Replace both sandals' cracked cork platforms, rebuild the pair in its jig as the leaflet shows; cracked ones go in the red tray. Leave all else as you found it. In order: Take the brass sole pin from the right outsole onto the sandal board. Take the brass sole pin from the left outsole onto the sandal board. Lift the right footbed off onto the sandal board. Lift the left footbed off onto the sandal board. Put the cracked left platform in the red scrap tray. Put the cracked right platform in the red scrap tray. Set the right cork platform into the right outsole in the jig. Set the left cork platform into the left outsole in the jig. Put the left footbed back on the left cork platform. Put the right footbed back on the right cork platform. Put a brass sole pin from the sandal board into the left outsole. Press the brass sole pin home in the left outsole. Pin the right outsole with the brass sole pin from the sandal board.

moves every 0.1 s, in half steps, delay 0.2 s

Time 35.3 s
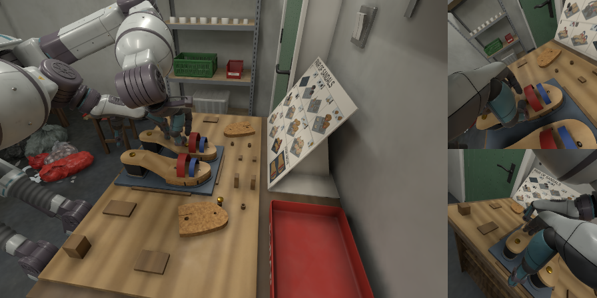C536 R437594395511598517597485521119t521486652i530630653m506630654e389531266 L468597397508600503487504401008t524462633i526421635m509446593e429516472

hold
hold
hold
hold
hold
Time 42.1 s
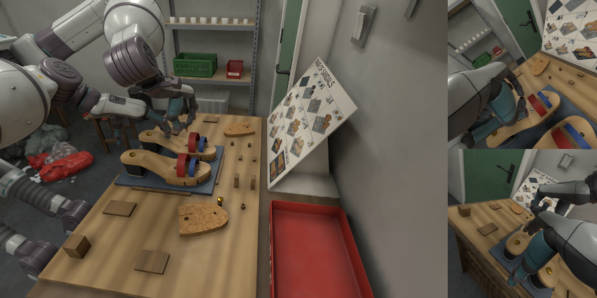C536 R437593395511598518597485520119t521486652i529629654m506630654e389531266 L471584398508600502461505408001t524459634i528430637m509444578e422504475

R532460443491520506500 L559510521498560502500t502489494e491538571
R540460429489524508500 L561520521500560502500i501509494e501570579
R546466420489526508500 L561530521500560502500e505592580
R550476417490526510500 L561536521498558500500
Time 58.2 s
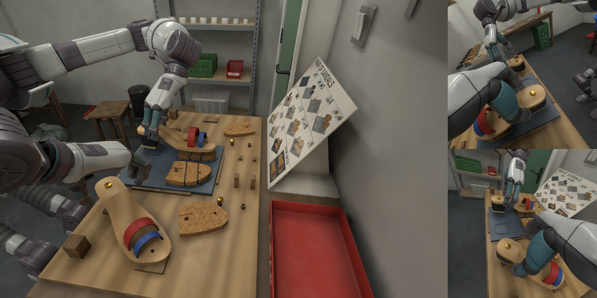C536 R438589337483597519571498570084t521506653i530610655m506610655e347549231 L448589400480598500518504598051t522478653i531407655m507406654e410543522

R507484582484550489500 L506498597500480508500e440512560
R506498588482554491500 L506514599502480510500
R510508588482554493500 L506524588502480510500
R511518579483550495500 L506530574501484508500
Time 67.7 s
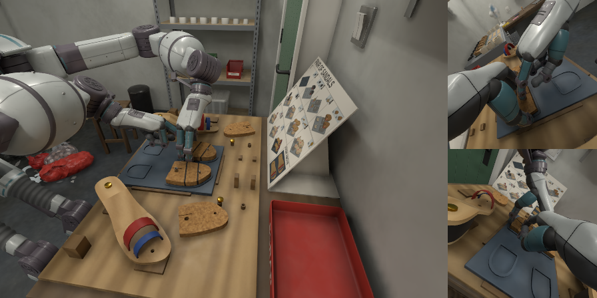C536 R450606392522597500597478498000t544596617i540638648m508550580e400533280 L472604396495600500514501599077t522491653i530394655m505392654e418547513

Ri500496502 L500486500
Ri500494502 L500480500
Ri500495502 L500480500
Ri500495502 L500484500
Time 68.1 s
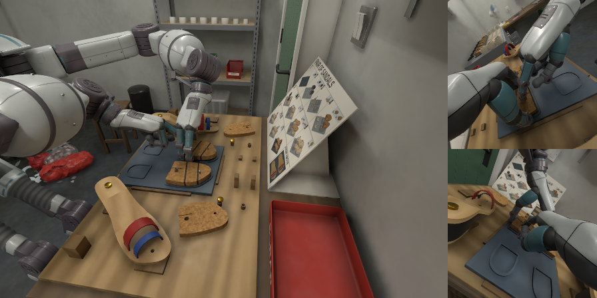C536 R450606392524597501597476498000t544596617i540639649m508550580e400534279 L472603396495600500514501599077t521491653i529394655m505392654e418546513

Ri500495502
Ri500494502 L500488498
L500488498
Ri500493503
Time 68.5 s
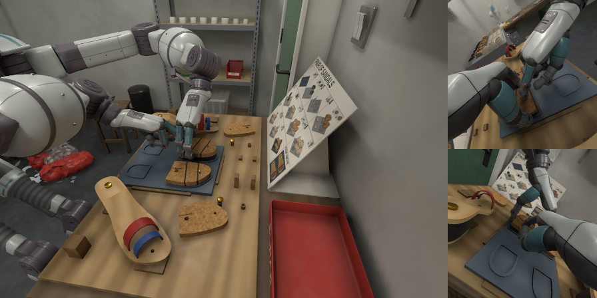C536 R450606392524597501597476498000t544596617i540638649m508550580e400533279 L472601396495600500514501599077t521491653i529394655m505392654e418545513

hold
hold
R500508500i500493503 L500494500
R498502500 L500498500
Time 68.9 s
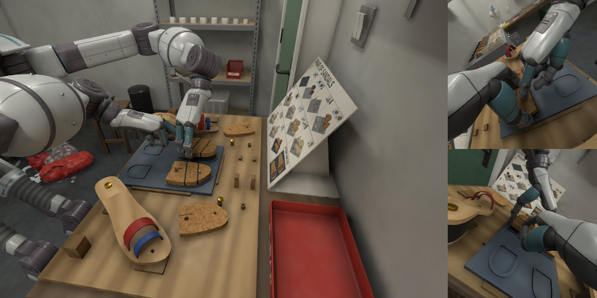C536 R450606392524597501597476498000t544596617i540638649m508550580e400533279 L472600396495600500514501599077t521491653i529394655m505392654e418545513

R496492501i500493502 L500500500500500498500
R489482498i500493502 L498500500499500494500
R473478485500492508500i500495501 L496500501497500486500
R455478466498480511500e454482438 L492500501498500476500
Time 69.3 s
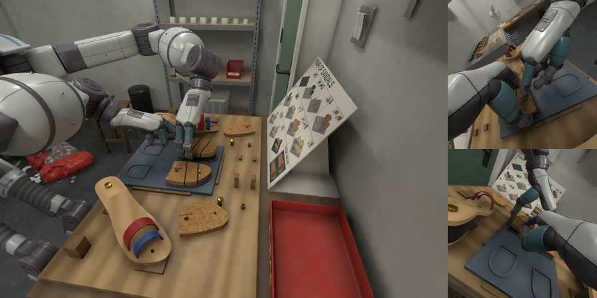C536 R450605392524597501597476498000t544596617i540635650m508550580e400533279 L472601396495600500514501599077t522491653i530394655m505392654e418545513

R445482435499466514500i500504499e420488401 L490500502496500470500
R447484412497456519500i500505498e390492370 L488498500496500468500
R463488399497450519500i500505498e379506374 L490498500496498476500
R484490403497452517500e384506392 L494500499497496486500
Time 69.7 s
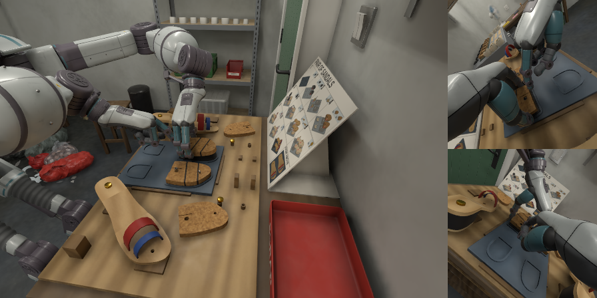C536 R442601386517598502598483511000t544596617i540631651m508550580e391530269 L471601396510600498514501599077t522490653i530394655m505392654e414545518

R526488412498456511500 L500500502495488495500
R562490417499462506500 L501504504494480499500
R587488424500464502500 L503502504495478505500
R593490434500464502500e483512485 L504502501498482509500e499492504
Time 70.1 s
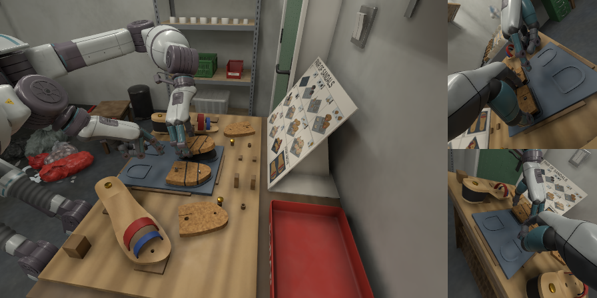C536 R438599367506600503591493542000t544596617i540636649m508549580e369531247 L470600396521598496511502599077t522491653i530394655m505392654e410544522

R603490452500460500500 L504502499498490513500
R609492473500456500500 L504502501501496514500
R609494498500452500500 L504502501500498512500
R603496515500448500500e579540554 L504502499501500508500
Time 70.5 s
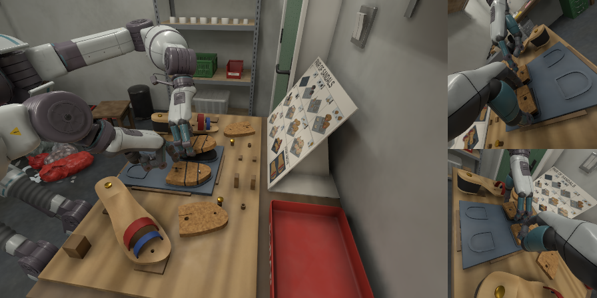C536 R456597353504600504577494564000t544596617i540636649m508549580e366534244 L471600396517598496498504600077t522491653i530394655m505392654e409543523

R587494541500446498500e588540569 L502500500501500504500
R571494562500446498500e593538582 L500498500501500504500
R559496574500446498500e593536592 L500500502501500506500
R555498575500448498500e586530598 L502500502501500506500
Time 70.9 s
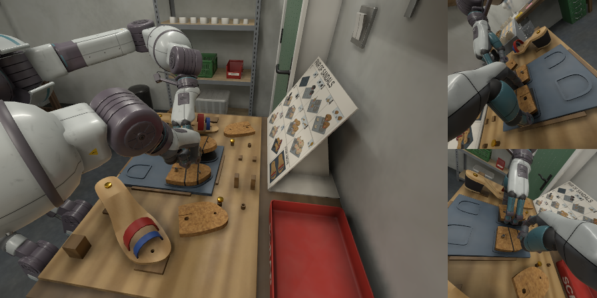C536 R477595356502600505550494586000t544596617i540636649m508549580e381542254 L471601396511599497497503600077t522491653i530394655m505392654e411543521

R544506563500460498500e569524587
R529516547500474500500e549518566
R514528522500488500500
R503536504
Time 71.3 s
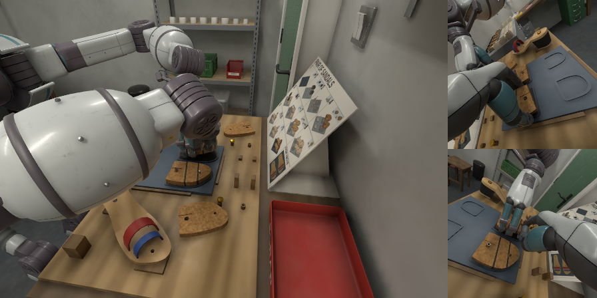C536 R488595370501600506518494598000t544596617i540636649m508550580e398549273 L471601396507600498497503600077t522491653i530394655m505392654e412543520

R500542490
R498546488
R498558490e497518494
R499566492i500495502
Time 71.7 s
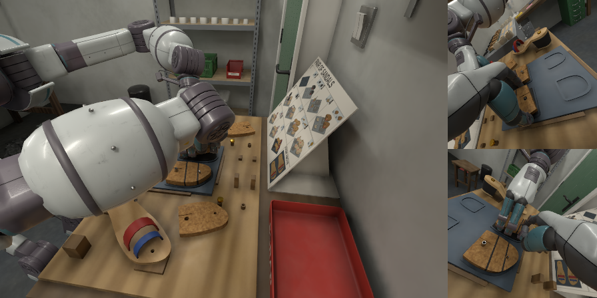C536 R490600372501600508512492599000t544596617i540640648m508550580e401553276 L471601396508600498497503600077t522491653i529394655m505393654e412544520

R499560496i499492504 L502500498
Ri499488506 L502500498500502502500
R499546504i499483509
Ri498480510 Lt501456492m502515498
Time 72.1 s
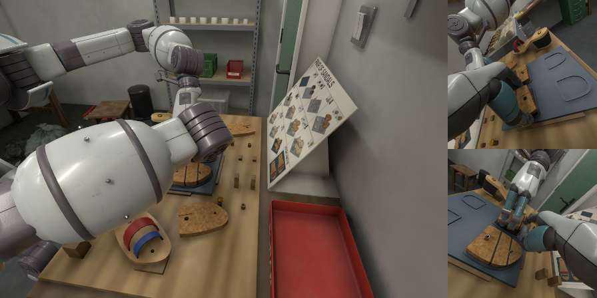C536 R489604370501599515513485598000t544596617i542651642m508549580e399558273 L471601396508600497497503600077t522491653i529394655m505393654e412543521

Ri498478511
R499542506i498477511
Ri498475511 L500500498
Ri497474511 L498498498500504500500
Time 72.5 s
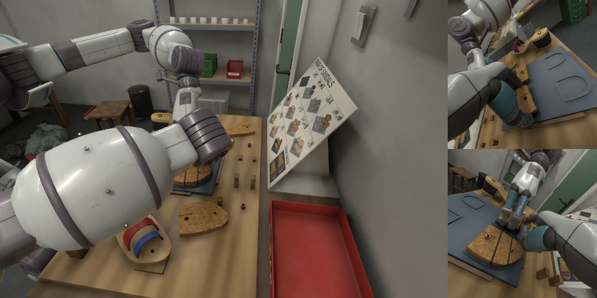C536 R489604370501599517513483598000t544596617i542651643m508549580e398560272 L471601396507600497497503600077t522491653i529394655m505393655e412544520

Ri497472511 L498496498500504502500
Ri497471512 L499492496501504506500
Ri496469512 L501490496502504510500
Ri496468511 L502488498502504512500
Ri496466511 L504490497503502514500
